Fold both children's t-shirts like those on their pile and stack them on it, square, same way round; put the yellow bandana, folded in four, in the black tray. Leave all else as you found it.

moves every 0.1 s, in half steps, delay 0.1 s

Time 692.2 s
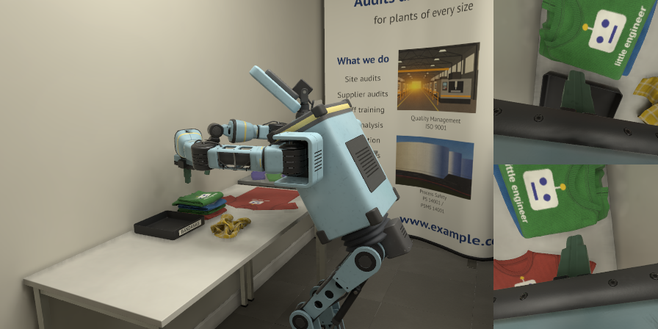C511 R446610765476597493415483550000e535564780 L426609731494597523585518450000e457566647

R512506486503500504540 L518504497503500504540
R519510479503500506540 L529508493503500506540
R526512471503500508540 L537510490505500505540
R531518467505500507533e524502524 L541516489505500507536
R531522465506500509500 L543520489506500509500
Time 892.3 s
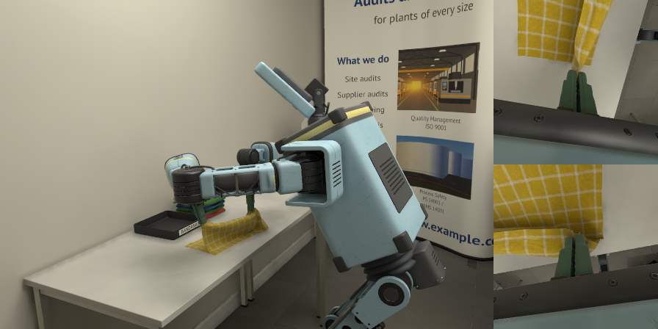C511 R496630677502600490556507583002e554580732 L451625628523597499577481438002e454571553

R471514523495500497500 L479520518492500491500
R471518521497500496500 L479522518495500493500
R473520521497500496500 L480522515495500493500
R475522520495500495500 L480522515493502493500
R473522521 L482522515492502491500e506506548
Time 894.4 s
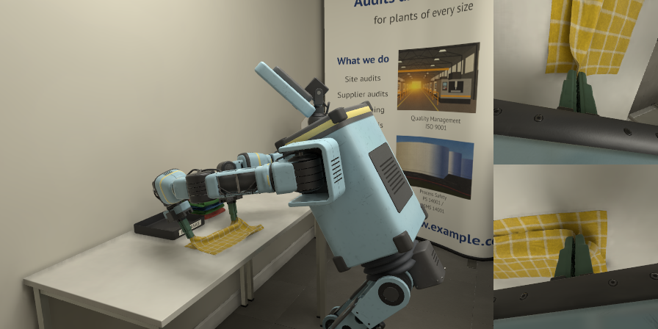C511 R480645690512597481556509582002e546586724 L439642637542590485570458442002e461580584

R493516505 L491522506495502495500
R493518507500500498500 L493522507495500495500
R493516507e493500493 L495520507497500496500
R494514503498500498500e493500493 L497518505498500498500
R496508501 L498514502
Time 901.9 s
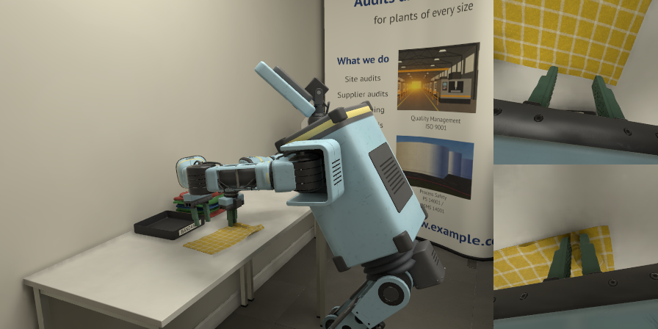C511 R478652693500600500567500574014e547587725 L449634656512599493437502422050e460574586

hold
R500502500
R500504500
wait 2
R507504507500500500536
R514504514
R515504518
R512504514
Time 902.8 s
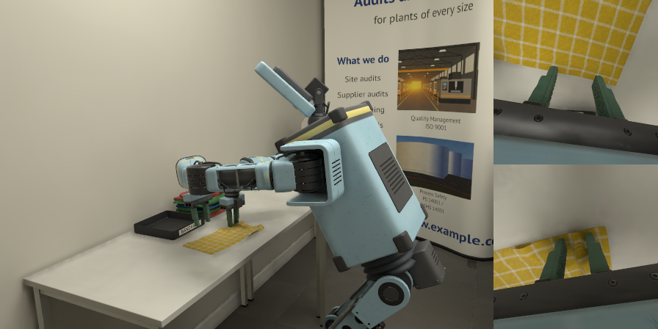C511 R479652695500600500567500574042e549587726 L449634656512599493437502422050e460574586

R510504511
hold
R502500502
R500494502
R500482500
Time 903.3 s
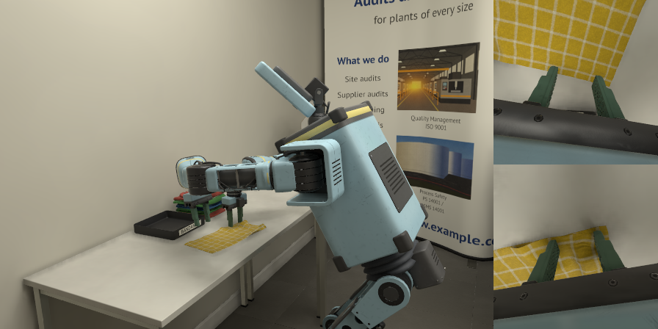C511 R481652696500600500567500574050e551587728 L449634656512599493437502422050e460574586

R497470496e497480505
R496464490e492476501
R498464486
R498478488
R499492496
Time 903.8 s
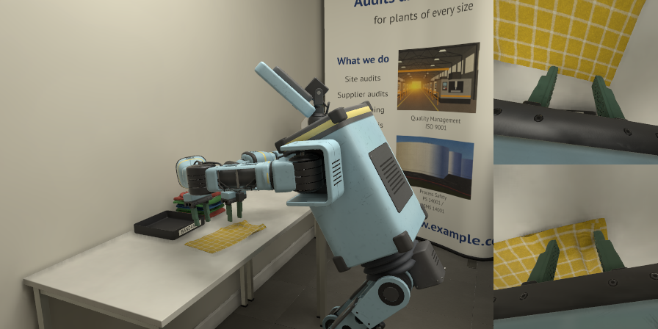C511 R480644695500600500567500574050e550582728 L449634656512599493437502422050e460574586

hold
hold
R505498493502500502500
R512494484503498504500 L500500502
R518490475505496505500 L503500504
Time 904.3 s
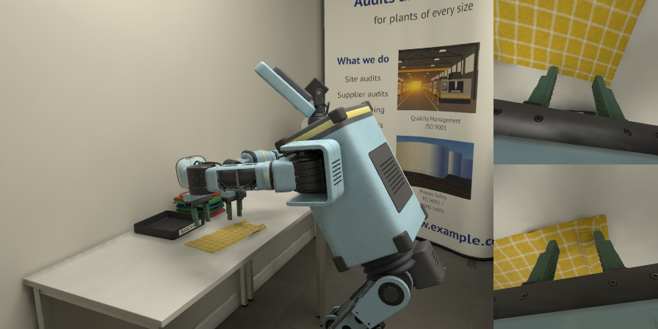C511 R481643693499600501567500574050e550582728 L449634656512599493437502422050e460574586

R521488470508496509500 L505502505
R524488460508496511500 L505504507
R525488453510496511500 L506504509498500502500
R520490450510496511500 L508506511
R516492451510496511500 L510506513
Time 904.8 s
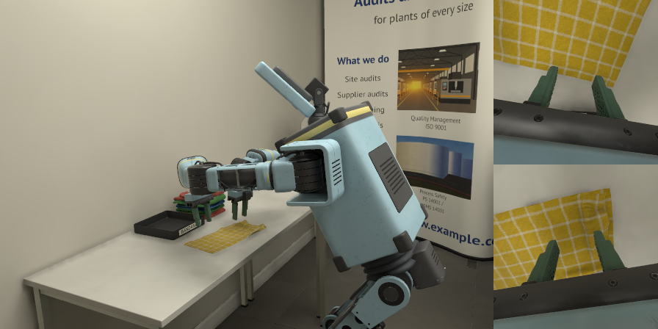C511 R487640683490599508564500577050e550581729 L450635658511599492437501422050e461574588

R510496450508496509500e479496483 L513508516498498500500
R502500447505496507500e472498476 L515508520
R495506442e464504467 L522510525500500500500
R490508437 L525514530e515502528
R488510437 L528514532
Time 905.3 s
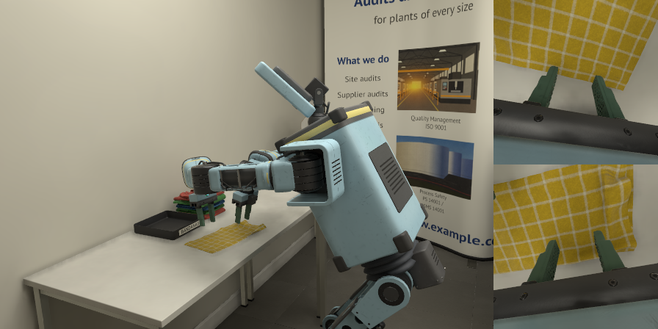C511 R487640669483598513562500578050e542582722 L454637663511599492438500422050e464576594

R486514441 L526514532
R488518453 L523520527
R489518467 L515520520
R493522479 L512526514
R493526485 L510528511
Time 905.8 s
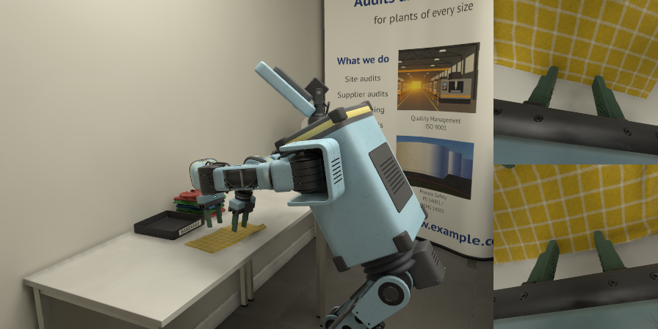C511 R484644656484598513562500578050e536585713 L460642670511599492438500422050e469578601

R496528490 L505528505
R497526494 L503526504
R500522498 L502522502
R500516500 L500514500
R500508500 L500506500
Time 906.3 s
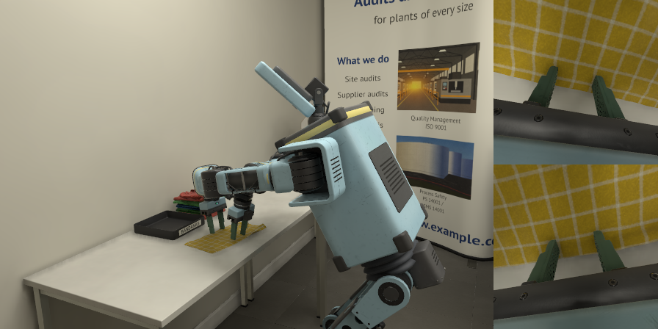C511 R484651654484598513562500578050e536589711 L461649671511599492438500422050e470582602

L500502500
hold
hold
R500502500 L500502500
R500504500
L500502500
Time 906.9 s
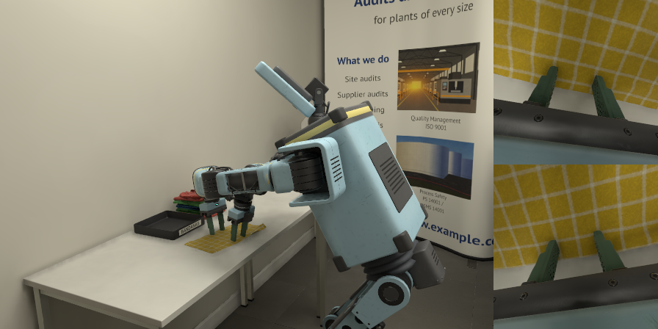C511 R484651654483598513562500578050e536589711 L461650671511599492438500422050e470582602

hold
hold
hold
R498504500 L500502500
R498506500
R500506500 L500502500
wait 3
L500502500
L498504500
hold
hold
R500506500500500500497 L500504500500500500497
hold
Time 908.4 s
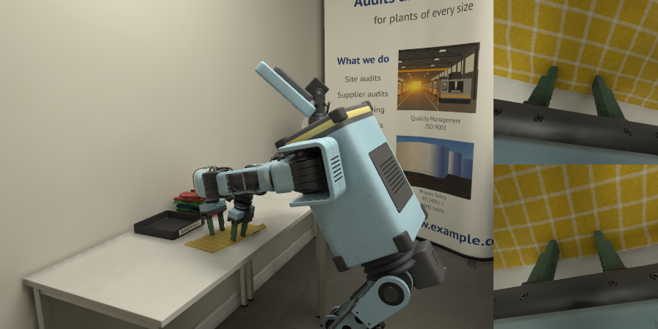C511 R484651654483598513562500578050e536589710 L461650671511599492438500422050e471583602

L500502500500500500497
R500506502500500500497
L500504500500500500497
R500506500500500500497
L500502500500500498497
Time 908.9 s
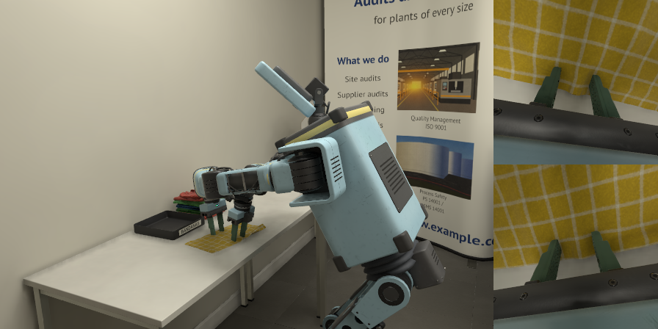C511 R484651654483598513562500578042e536589710 L461650672510599492438500422041e470583602

R500506500500500500497
L500504500500500500497
R500506500500500498497
L498502498500500500497
R500506502500500500497
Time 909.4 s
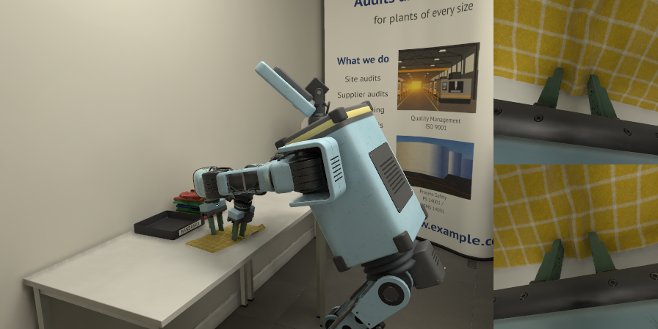C511 R483651654484598513562500578036e536589710 L461650672511599492438500422033e470583602

L500504500500500500497
R500506502500500500497
L500502500500500500497
R500506500500500500497
L498502500500500500497
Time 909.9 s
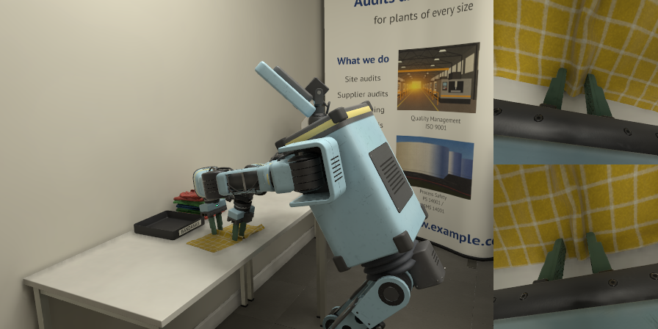C511 R483651654483598513562500578028e536589710 L461650671511599492438500422027e470583602

R500506500500500500497
L500502500500500500497
R500506500500500498497
L500504500500500498497
R500506502500500500497
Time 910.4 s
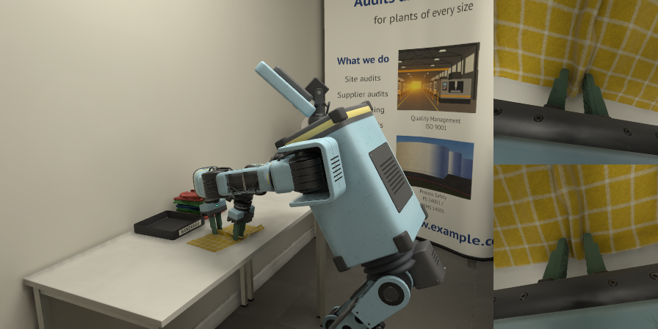C511 R483651654484598513562500578023e536589710 L461650671511599492438500422018e470583602

L500502500500500500497
R502506502500500500497
L498504500500500500497
R500506500500500500497
L500502500500500500497
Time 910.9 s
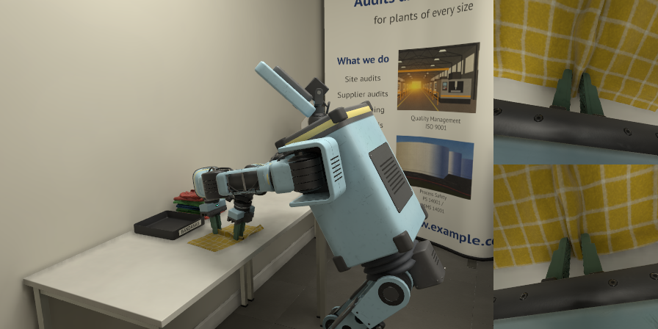C511 R484651654483598513562500578014e536590710 L461650671511599492438500422012e470583602

R500506500500500498497
L500504500500500500497
R500506500500500500497
hold
hold
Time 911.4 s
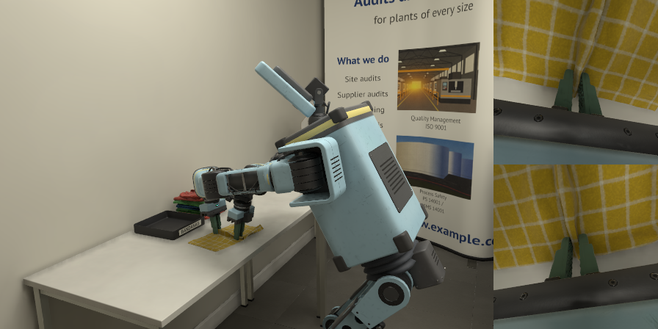C511 R483651654483598513562500578011e536590710 L461650671511599492438500422010e470583602

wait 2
R500504500500500500496 L500502500500500500497
hold
L500502500500500498497
hold
L500504500498500500497
hold
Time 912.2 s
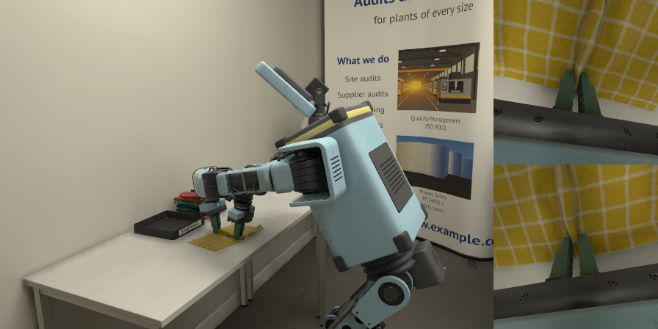C511 R483651654483598513562500578010e536590710 L461650672511599492438500422008e471583602

L500504500500500500500
hold
hold
R500496500e498490502 L500496498
R500486500 L500486498
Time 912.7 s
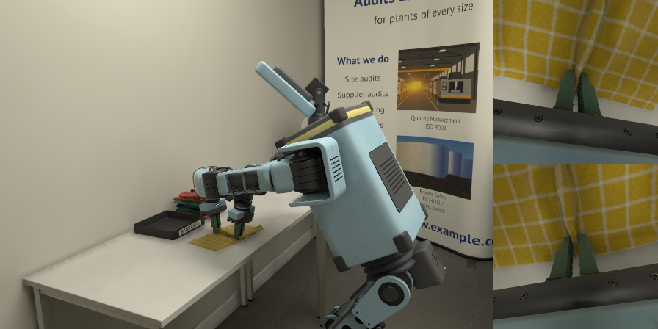C511 R484651654483598513562500578010e536589710 L461650671511599492438500422005e470582602

R500470500500500500497 L498472500e493478497
R502458500500500500497 L498458502500500500497
R500450500 L500448500
R500446500500500498497 L502444500
R500440500497498496500 L498440500498498498504
